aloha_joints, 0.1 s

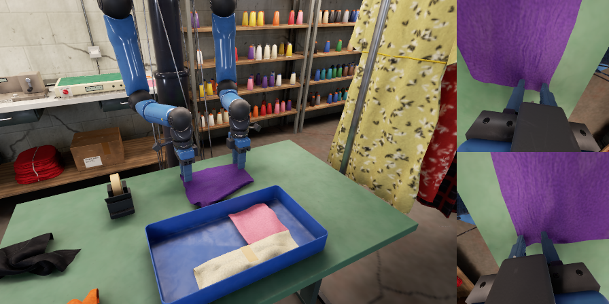R joints -15 6 94 0 -101 -75, 460 -109 21, -1 0 -100, 100 0 -1, 34. L joints -16 8 92 0 -100 -74, 468 103 21, -1 0 -100, -100 0 1, 34. Torso joints 716. Base. Camera 1226 -285 548, -79 36 -49, 42 91 -1
[-0.283, 0.136, 1.609, 0.002, -1.751, -1.290, 0.36, -0.270, 0.111, 1.641, 0.004, -1.758, -1.304, 0.36, 0.716, 0.000, 0.000, 0.000]

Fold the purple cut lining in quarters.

[-0.284, 0.135, 1.596, 0.002, -1.735, -1.289, 0.36, -0.272, 0.111, 1.625, 0.001, -1.742, -1.303, 0.36, 0.716, 0.000, 0.000, 0.000]
